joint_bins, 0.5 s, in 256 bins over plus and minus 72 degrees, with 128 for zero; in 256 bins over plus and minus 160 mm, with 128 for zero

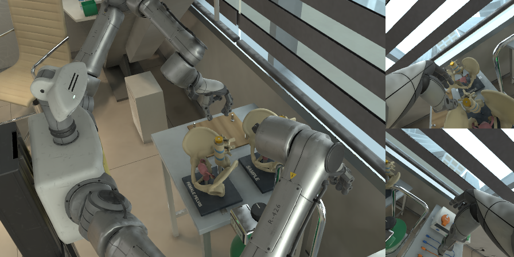R joints 60 92 -18 98 -90 93 -156, 530 -418 464, 0 0 -100, 100 0 0, 104, tips 9 -10 133, 25 112 135, 7 113 135, -11 113 131. L joints 133 54 -106 117 -93 66 -85, 519 59 352, 5 0 -100, -99 -8 -5, 38, tips 14 -24 134, 26 -78 135, 7 -77 135, -11 -43 71. Torso joints 670. Base. Camera 120 -849 1117, 25 73 -64, 93 -37 -7

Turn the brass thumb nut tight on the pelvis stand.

done
